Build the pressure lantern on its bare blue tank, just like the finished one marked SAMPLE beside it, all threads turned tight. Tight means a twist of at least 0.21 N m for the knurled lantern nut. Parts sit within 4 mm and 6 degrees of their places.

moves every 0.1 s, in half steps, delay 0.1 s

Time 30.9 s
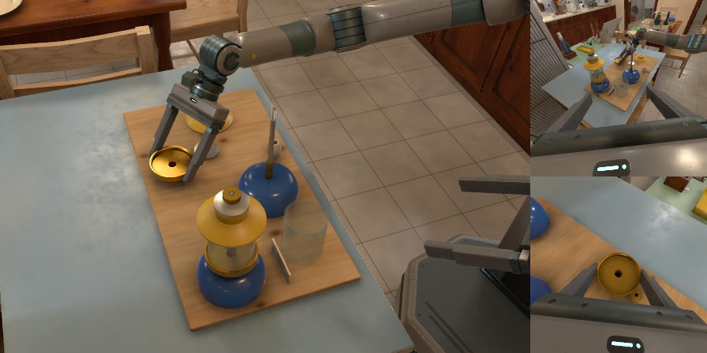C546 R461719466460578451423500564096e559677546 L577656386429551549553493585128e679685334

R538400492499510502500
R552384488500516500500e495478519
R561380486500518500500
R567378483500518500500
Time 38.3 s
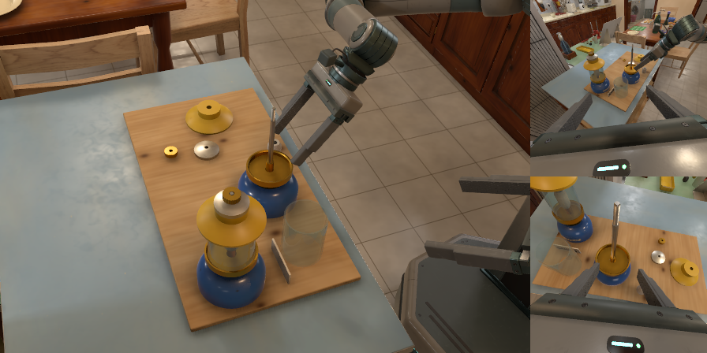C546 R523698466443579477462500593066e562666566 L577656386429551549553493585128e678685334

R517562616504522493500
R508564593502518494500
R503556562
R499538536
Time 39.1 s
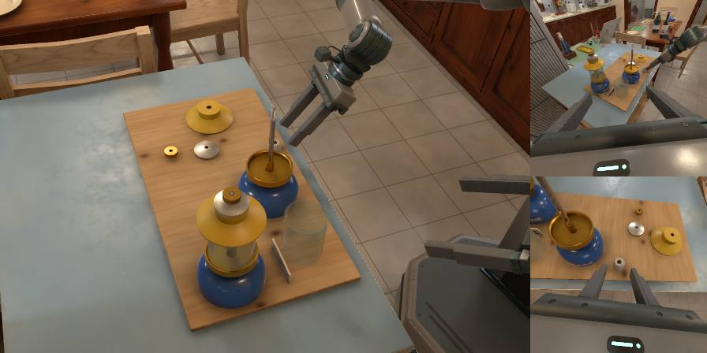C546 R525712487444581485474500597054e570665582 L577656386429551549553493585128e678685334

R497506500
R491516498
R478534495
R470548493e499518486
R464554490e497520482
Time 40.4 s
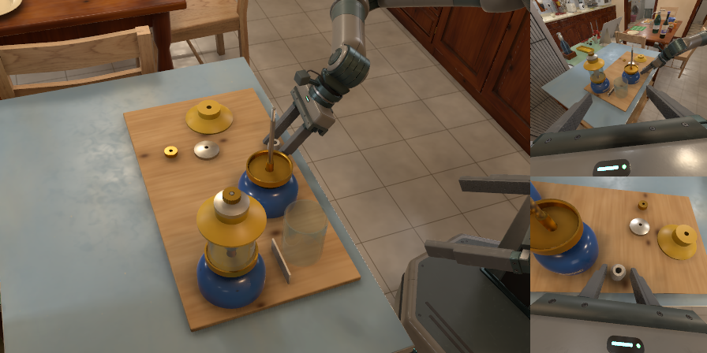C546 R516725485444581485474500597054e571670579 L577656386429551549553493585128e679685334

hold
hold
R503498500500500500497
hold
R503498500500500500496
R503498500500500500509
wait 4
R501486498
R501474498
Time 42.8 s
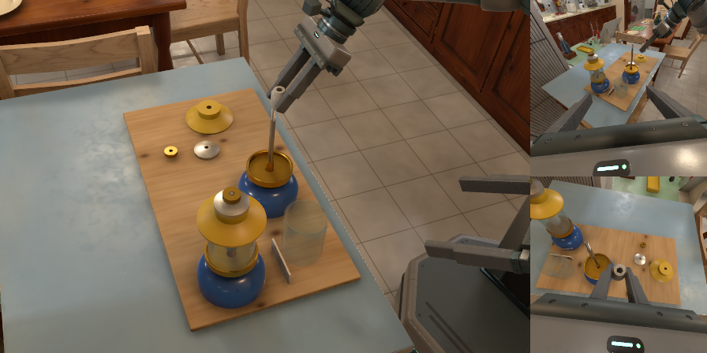C546 R516673471446582478463500593031e555652561 L577656386429551549553493585128e679685334

R492412420500490500500e462438418
R489442417502492501500
R490474429
R493494447499496502500
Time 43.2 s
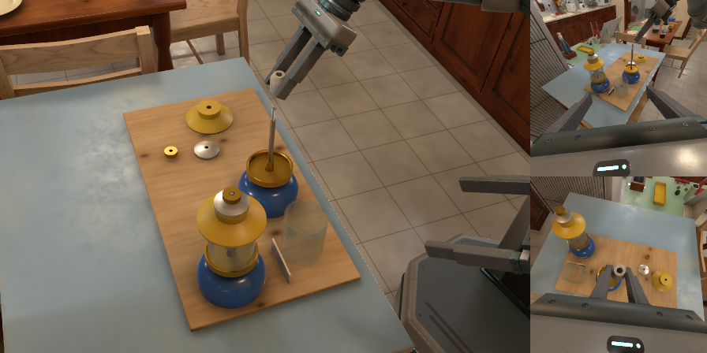C546 R514660459448582476458500591031e550644548 L577656386429551549553493585128e678685334

R496504468
hold
R501500496
hold
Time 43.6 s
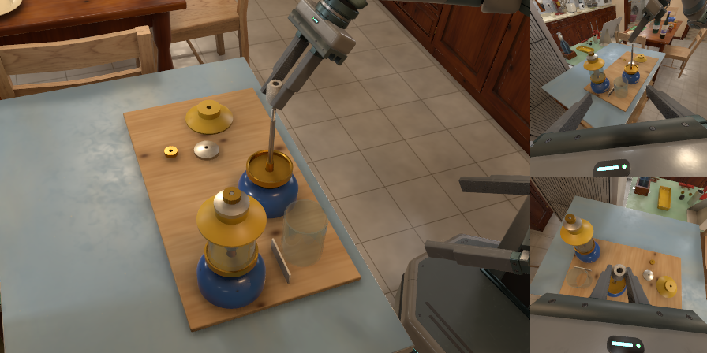C546 R513660453448582475457500590031e549645545 L577656386429551549553493585128e678685334

hold
R502506501
R503512503
R503518503
R504520501
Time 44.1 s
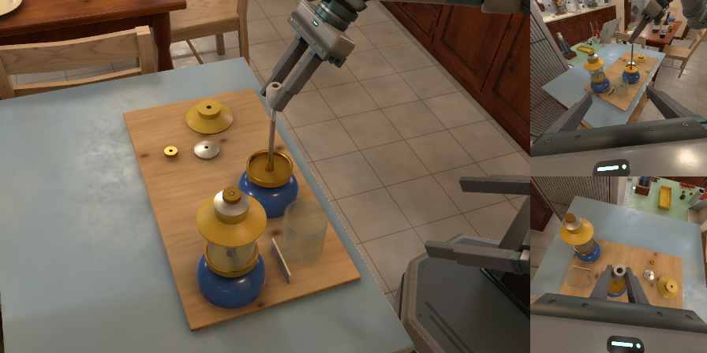C546 R513662453448582475457500590031e549646545 L577656386429551549553493585128e678685334

R503530500
R503540500
R502552501
R502560501
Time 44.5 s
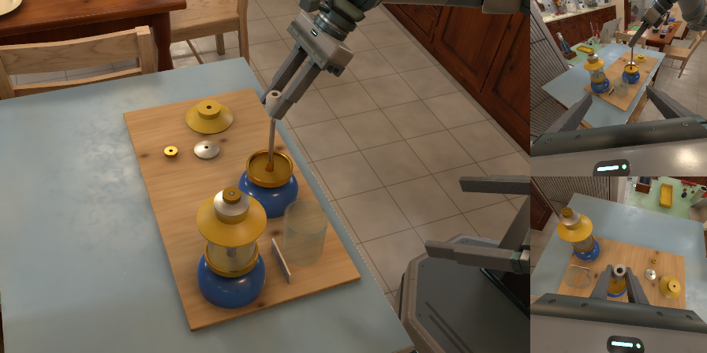C546 R513668453448582475457500590031e550649547 L577656386429551549553493585128e678685334

R503566500
R503570500
R503570500
R503568503
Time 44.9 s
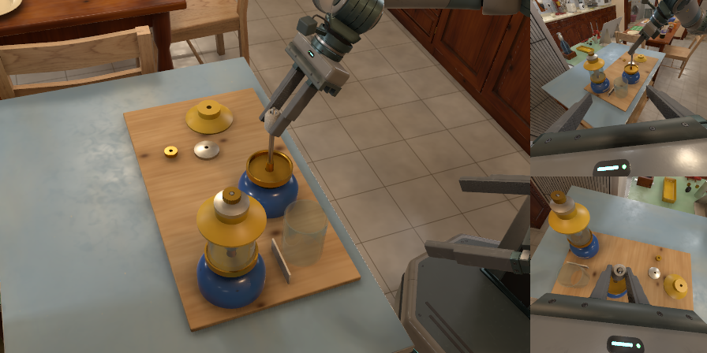C546 R513679453448582475457500590031e552655549 L577656386429551549553493585128e678685334

R502568501
R503570503
R503566500
R503562500
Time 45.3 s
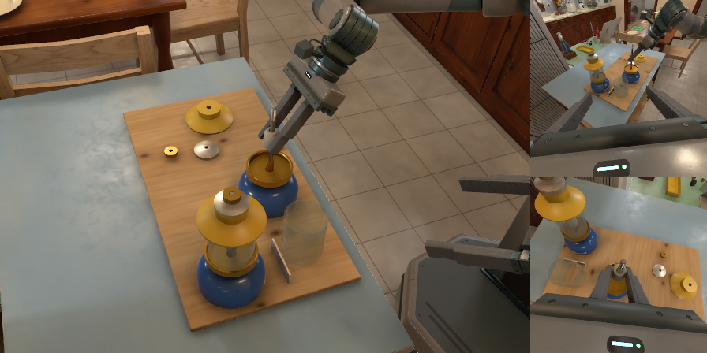C546 R513691453448582475457500590031e554660551 L577656386429551549553493585128e678685334

R503548500
R502532501
R502518501
hold
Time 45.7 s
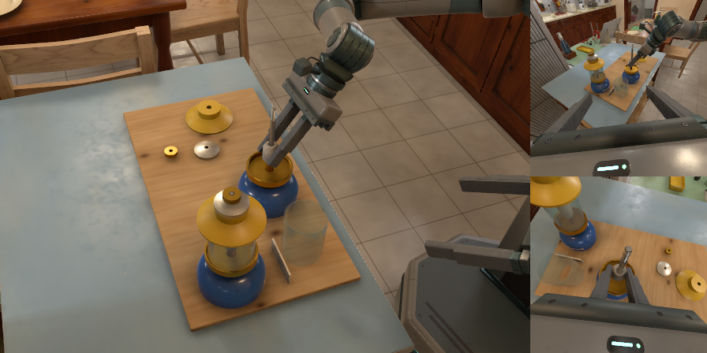C546 R513698453448582475457500590031e555664552 L577656386429551549553493585128e678685334

hold
hold
hold
R503498500500500500520
hold
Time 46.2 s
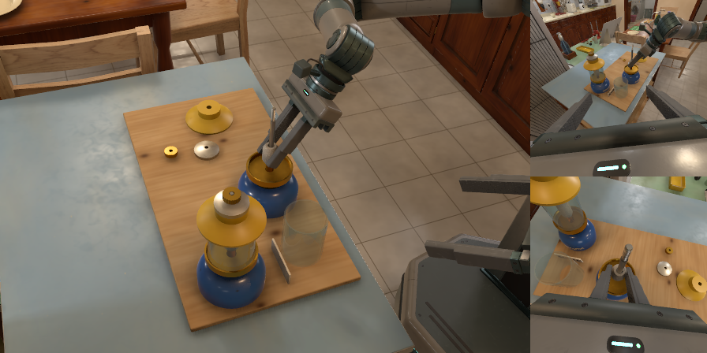C546 R513698453448582475457500590031e555664552 L577656386429551549553493585128e678685334

hold
hold
R504496501
R509488505
R516476509
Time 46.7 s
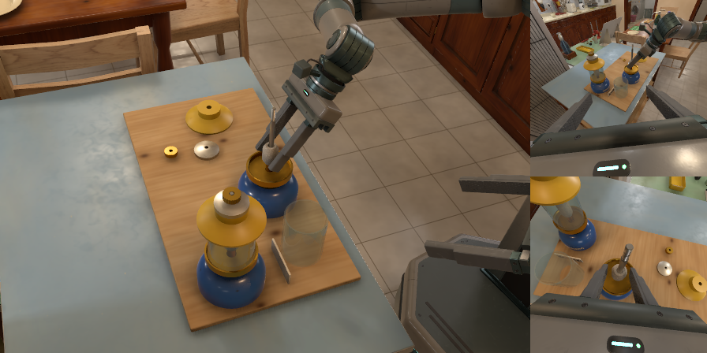C546 R513698453448582475457500590051e555664552 L577656386429551549553493585128e678685334

R528454513e495472506
R540438518e494466508
R543432520
R543442518
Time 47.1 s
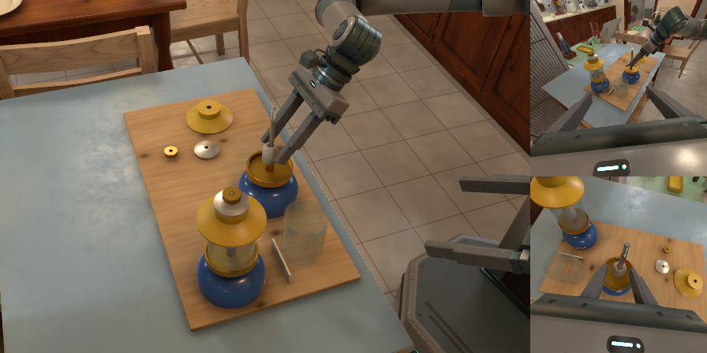C546 R517691455448581475457500590051e555659554 L577656386429551549553493585128e678685334

R543460502500496500500
R547482482500492500519
R558504452500486500500
R567520426499480502540
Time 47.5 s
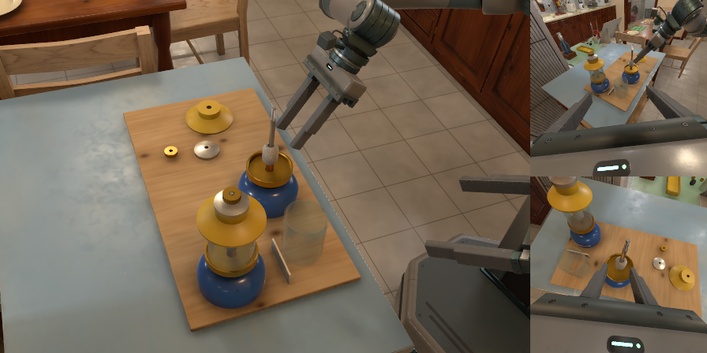C546 R524685455448581473454500589065e554658552 L577656386429551549553493585128e678685334

R570532405500476503532
R567538392499474504519
R557542389497474503500
R548540397497478503500
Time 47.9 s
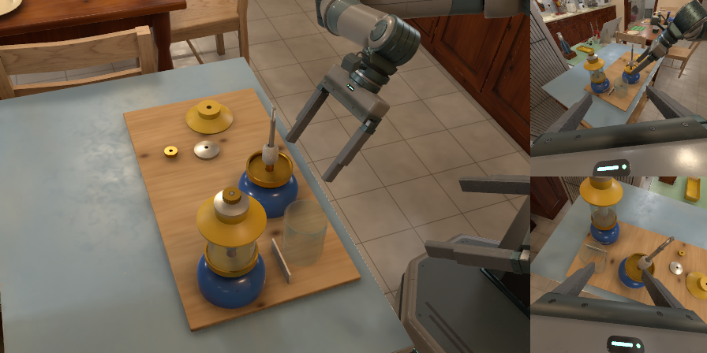C546 R534690440451581467443499582110e552664539 L577656386429551549553493585128e678685334

R533536421499484502500
R518526447
R508516472
hold
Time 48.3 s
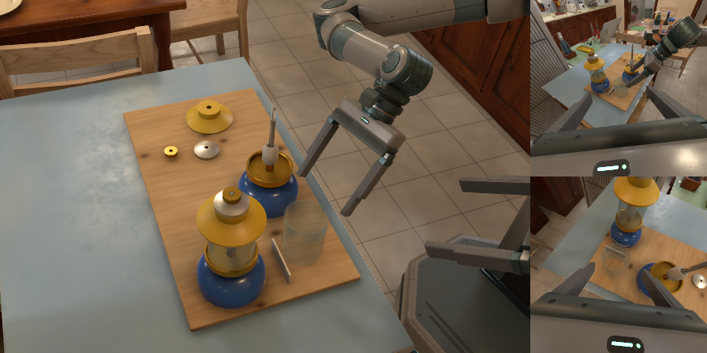C546 R539696427453580462436499577110e552668531 L577656386429551549553493585128e678685334

hold
hold
hold
R497508495
R489520488
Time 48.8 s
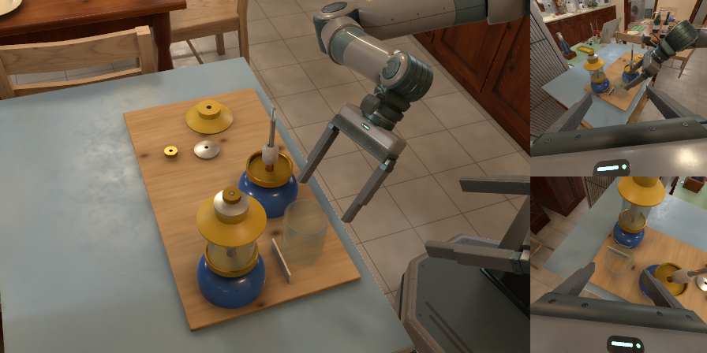C546 R539697426453580462436499577110e553669530 L577656386429551549553493585128e678685334

R478540479
R469554471e506520490
R465564468
R463564469
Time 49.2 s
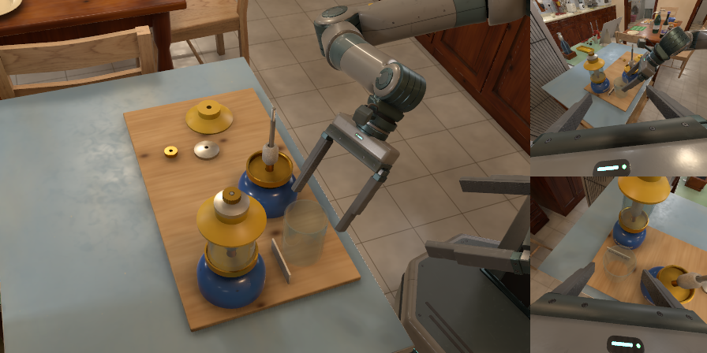C546 R535705422454580462436499577110e554672529 L577656386429551549553493585128e678685334

R469552474
R480538483
R489520491
hold
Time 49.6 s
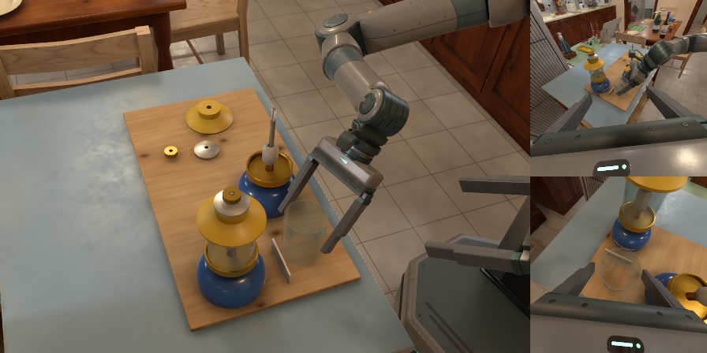C546 R530712418453580462436499577110e555675527 L577656386429551549553493585128e678685334

hold
R502498501500500500470
hold
hold
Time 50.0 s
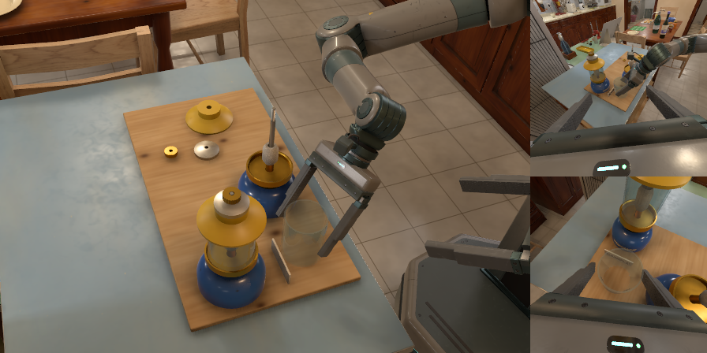C546 R530713418453580462436499577083e555675527 L577656386429551549553493585128e678685334

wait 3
R502488501
R502476501
R505458504
R509442508
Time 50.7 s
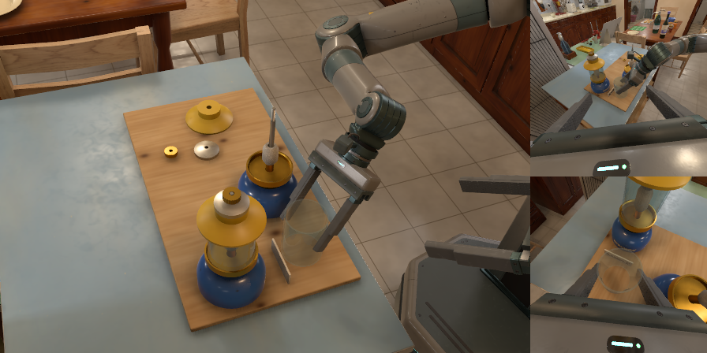C546 R530711418454580462436499577084e554674527 L577656386429551549553493585128e678685334

R512416520499504502500
R511394530500508500500
R506374539498512499500
R500364544500512500500
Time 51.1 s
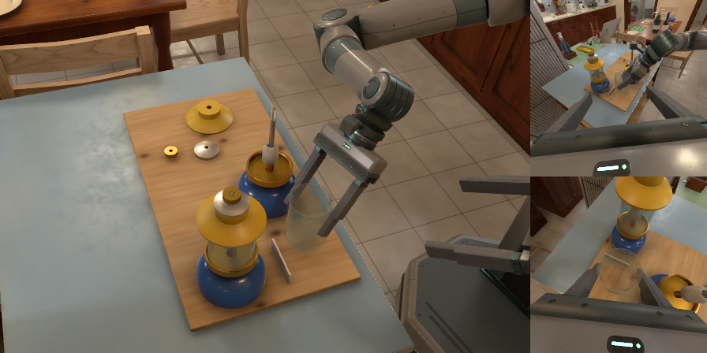C546 R531698421453580463438500579084e552667527 L577656386429551549553493585128e679685334

R489360548500512500500e478422508
R483358548500512500500e479416506
R477358549500514500500e481412507
R476360548500514500500e483396511
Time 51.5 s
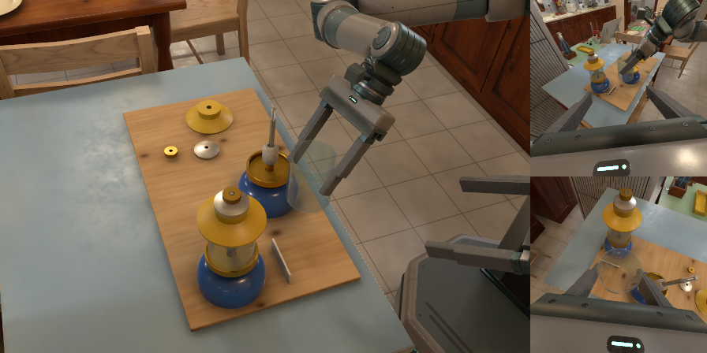C546 R529676428450580466443500582084e548654528 L577656386429551549553493585128e679685334

R472362552500514500500e486380530
R468368557500514500500e492374538
R463386563500512500500e498396548 Le500500500
R456410570499512502500e506416558
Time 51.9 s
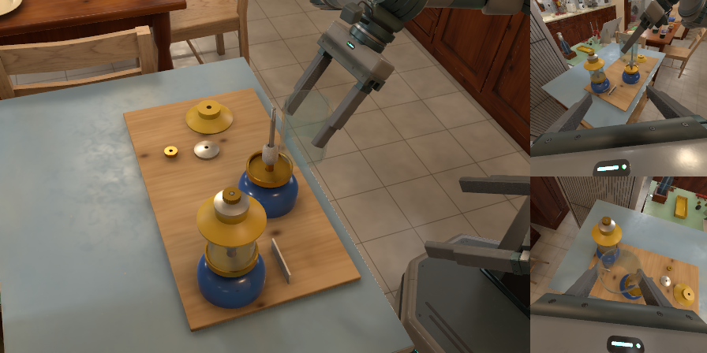C546 R524655437448580470450500587084e547635533 L577656386429551549553493585128e679685334

R448448577499512502500e510450569
R443478577499510502500e513476571
R453502565
R467510548
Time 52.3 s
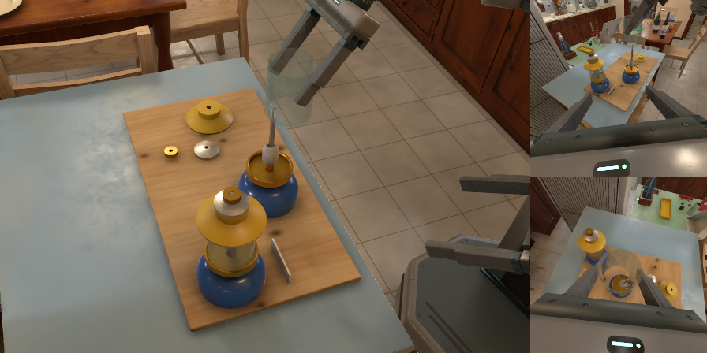C546 R516647449446580473456500590084e549629545 L577656386429551549553493585128e679685334

R482510527
hold
hold
hold
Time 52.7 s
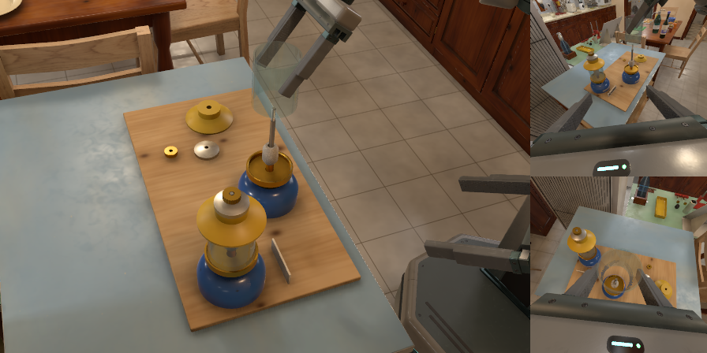C546 R512649453446580473456500590084e549630549 L577656386429551549553493585128e679685334

R503506500
R503518500
R503534500
R503550500
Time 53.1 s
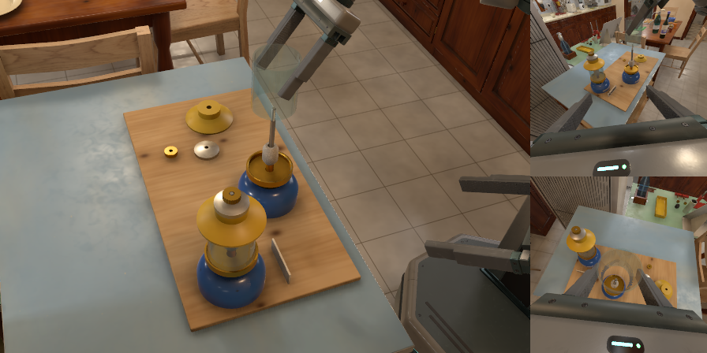C546 R512651453446580473456500590084e550631549 L577656386429551549553493585128e679685334

R503568500
R503584500
R504594501
R504600501
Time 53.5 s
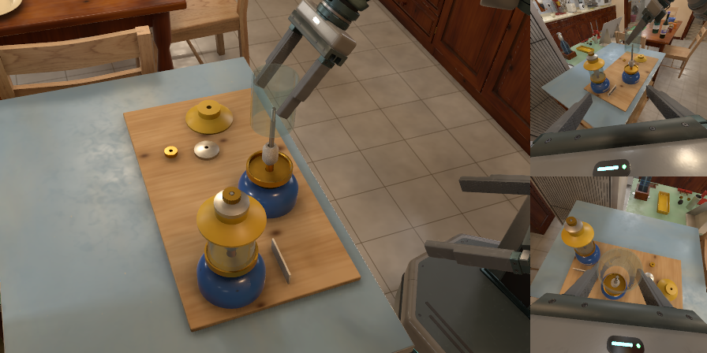C546 R512664453446580473456500590084e550638551 L577656386429551549553493585128e679685334

R504600501
R503598500
R504592501e508540509
R504584501
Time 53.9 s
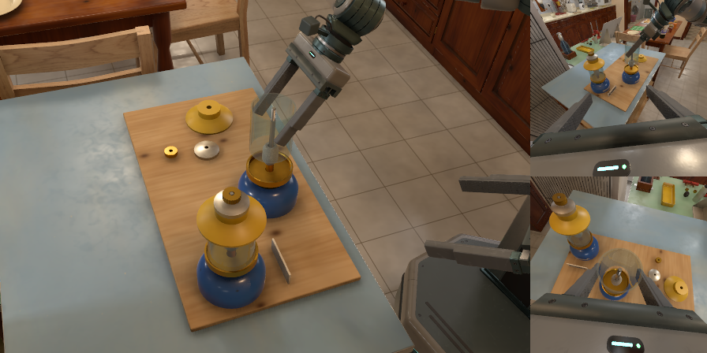C546 R512681453446580473456500590084e552646554 L577656386429551549553493585128e679685334

R504564501
R504544501
R502528501
R503520500
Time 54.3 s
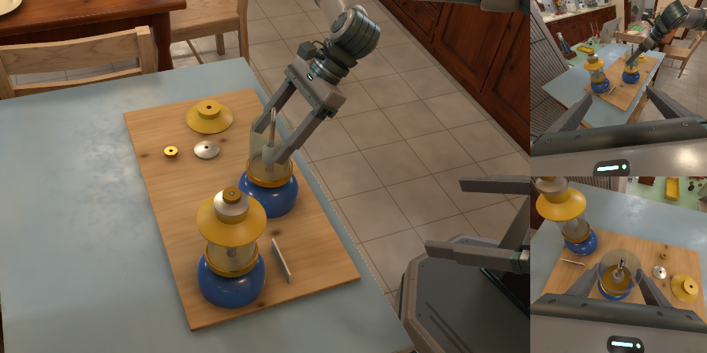C546 R512691453446580473456500590084e553650555 L577656386429551549553493585128e679685334

hold
hold
hold
R503500500500500500520
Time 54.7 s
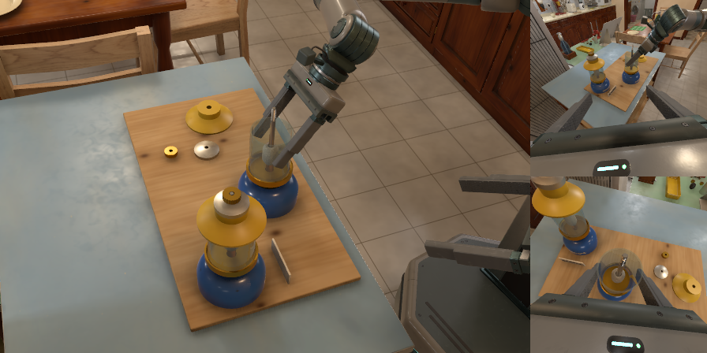C546 R512692453446580473456500590088e553651555 L577656386429551549553493585128e679685334

hold
hold
hold
R503496503
R509488505
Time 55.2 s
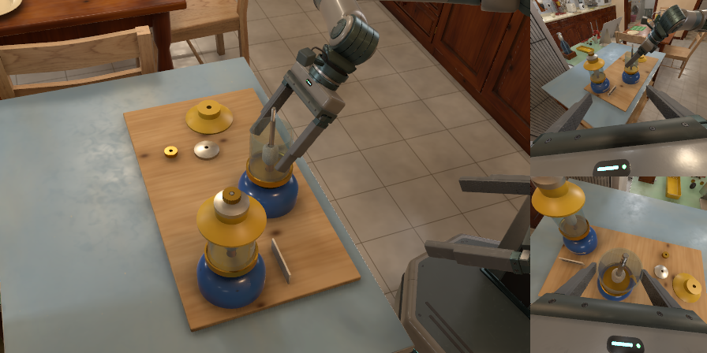C546 R512692453446580473456500590104e553651555 L577656386429551549553493585128e679685334

R518474510
R532452514
R546434520
R553424524
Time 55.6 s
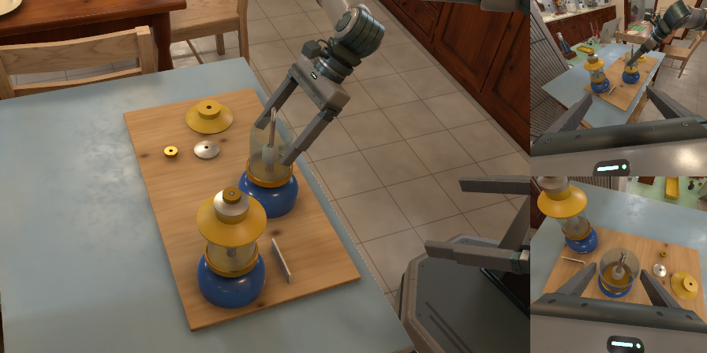C546 R516686455446579473456500590104e553648556 L577656386429551549553493585128e679685334

R551428527
R538442529501502498500
R524460536501504498500
R508474559500508500500
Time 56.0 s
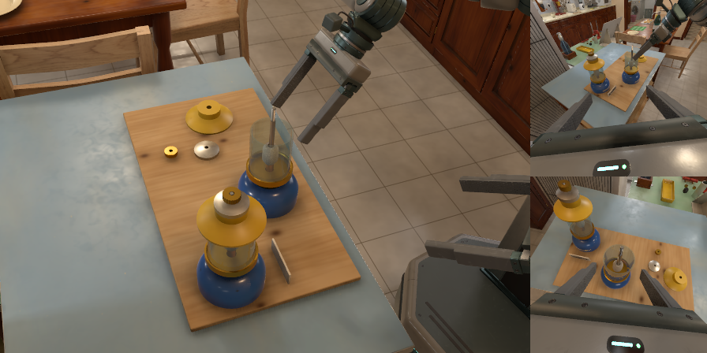C546 R523676459446580474457500590104e553644559 L577656386429551549553493585128e679685334

R495484587500514500496e527482567
R480500614499520502500e542486593
R467514626502522501492
R451534626502524501500
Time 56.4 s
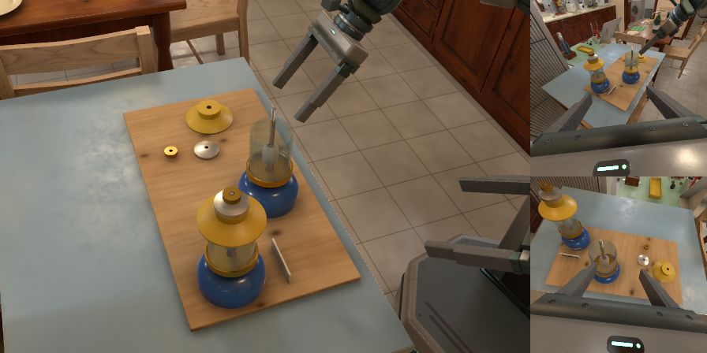C546 R520675475443579479465500594092e559641572 L577656386429551549553493585128e679685334

R438550618500524503494
R427564609500524503500
R423572600500524503493
R421576593500524503500
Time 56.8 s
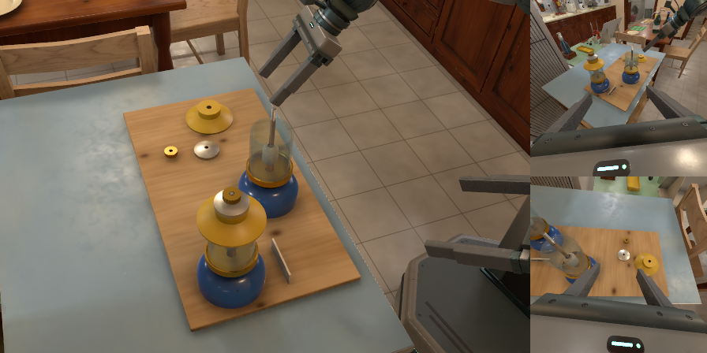C546 R509685493440579486478500598079e567643585 L577656386429551549553493585128e679685334

R420578589499524502500
R419580586499522502500
R419580584500522503500
R423580573500518503500e506514505
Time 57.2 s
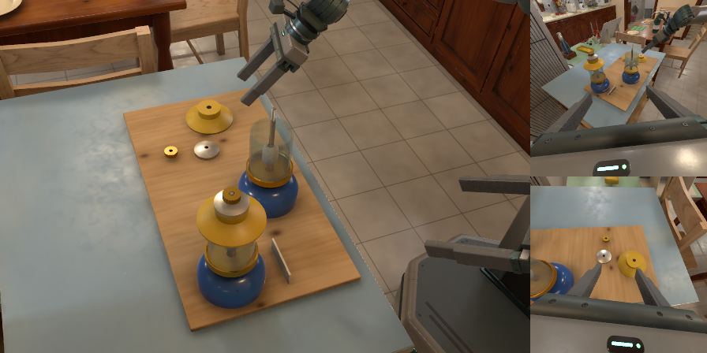C546 R494700509438578495492500600079e572645590 L577656386429551549553493585128e679685334

R429574563502514501500e500516497
R443560543e497512495
R461542525
R480522512
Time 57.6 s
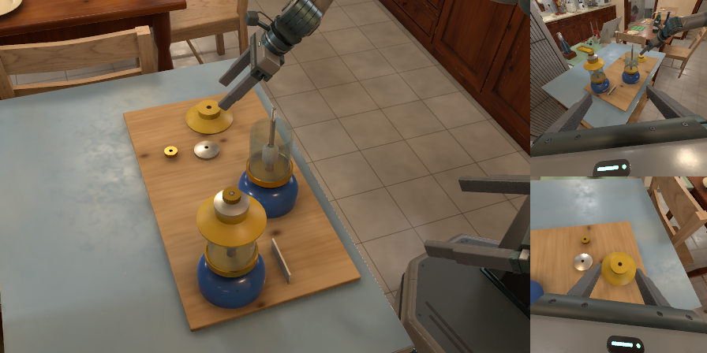C546 R485709516438579498497500600079e572647590 L577656386429551549553493585128e679685334

hold
hold
hold
R494506498
R486516498
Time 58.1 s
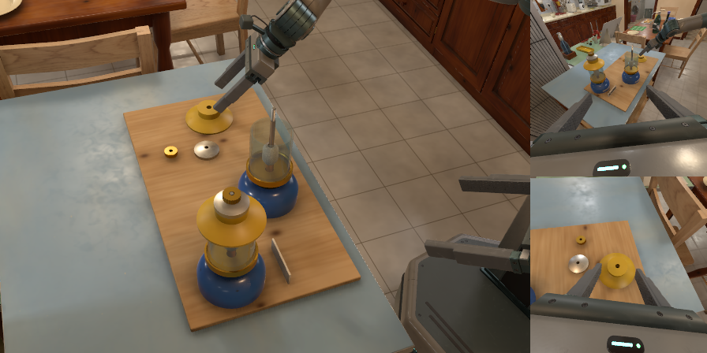C546 R484711517438578498497500600079e571647589 L577656386429551549553493585128e679685334

R473532498
R466542497
R469540497
R476530498
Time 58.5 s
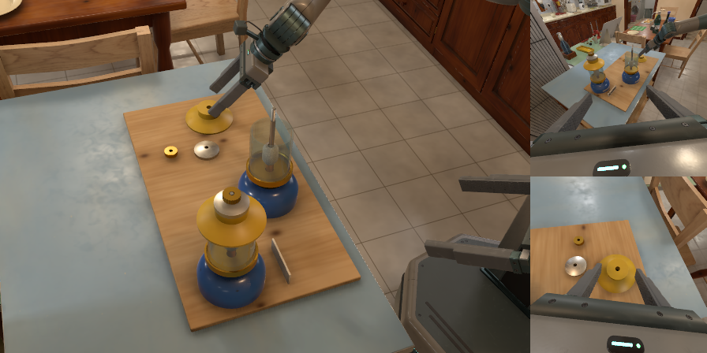C546 R479716517438578498497500600079e570650586 L577656386429551549553493585128e679685334

hold
hold
hold
R503498500499500502466
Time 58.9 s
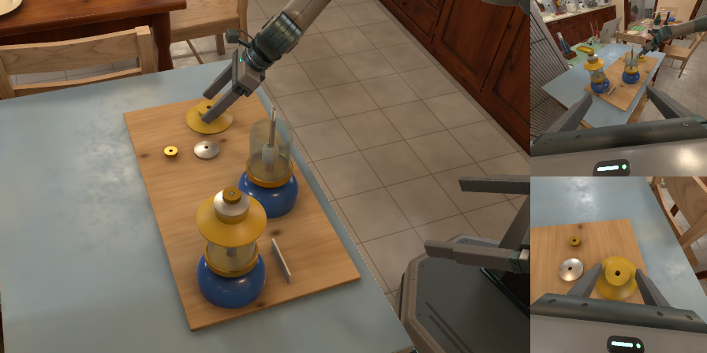C546 R477720517438578498497500600079e569651585 L577656386429551549553493585128e679685334

hold
hold
hold
hold
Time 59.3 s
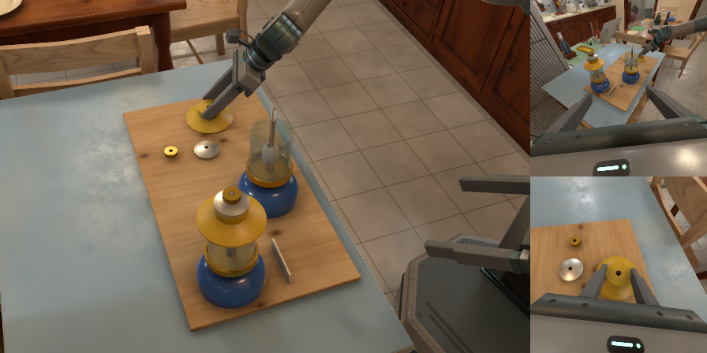C546 R477720516438578498497500600054e569652585 L577656386429551549553493585128e679685334

hold
R502488501
R503476500
R505458494
R510442482500498500500
R518418466500494500500
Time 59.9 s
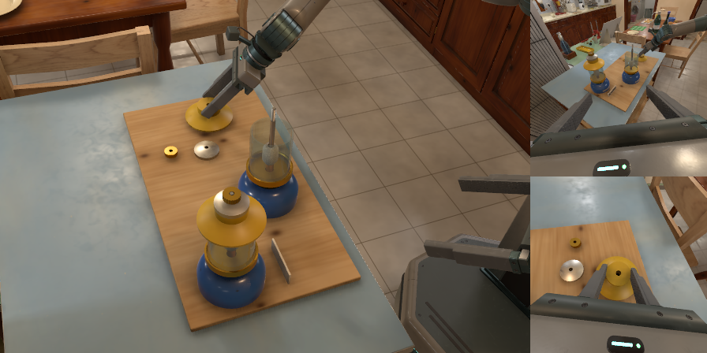C546 R477716516438578498497500600054e569650586 L577656386429551549553493585128e679685334

R527398449502488501500
R535384433502484501500
R539378423500482500500e478470476
R544380417500482500500
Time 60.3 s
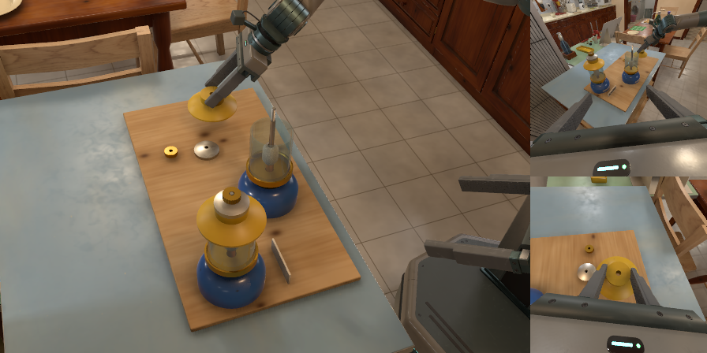C546 R481701508438578494490500600054e567646584 L577656386429551549553493585128e679685334

R545380415500482500500
R546382414500480500500
R546382411500480500500
R548382412500482500500
